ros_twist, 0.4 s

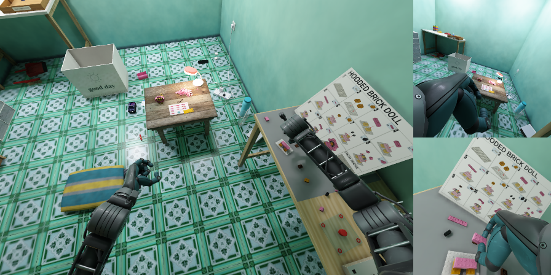R 497 -516 812, 1 -4 -100, -4 -100 4, 4, tips 18 33 106, 18 60 108, 7 44 63, -10 42 56. L 467 120 922, 31 -68 -67, -91 -42 1, 13, tips 18 -27 107, 17 -67 107, 6 -44 74, -10 -40 66. Base. Head -13 60. Camera 225 -15 1515, 49 -11 -87, -23 -97 0

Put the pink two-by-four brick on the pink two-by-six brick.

right_twist: {linear: {x: -0.002, y: 0.077, z: -0.024}, angular: {x: -0.04, y: 0.02, z: 0.64}}
right_gripper: {position: 0.000}
right_thumb: {thumb_x: 0.000, thumb_y: 0.000, thumb_z: 0.000}
right_index: {index_x: 0.000, index_y: 0.000, index_z: 0.000}
right_middle: {middle_x: 0.000, middle_y: 0.000, middle_z: 0.000}
right_ring: {ring_x: 0.000, ring_y: 0.000, ring_z: 0.000}
left_twist: {linear: {x: 0.000, y: 0.000, z: 0.000}, angular: {x: 0.00, y: 0.00, z: 0.00}}
left_gripper: {position: 0.013}
left_thumb: {thumb_x: 0.000, thumb_y: 0.000, thumb_z: 0.000}
left_index: {index_x: 0.000, index_y: 0.000, index_z: 0.000}
left_middle: {middle_x: 0.000, middle_y: 0.000, middle_z: 0.000}
left_ring: {ring_x: 0.000, ring_y: 0.000, ring_z: 0.000}
cmd_vel: {linear: {x: 0.000, y: 0.000}, angular: {z: 0.000}}
head: {pan: 0.00, tilt: 0.00}
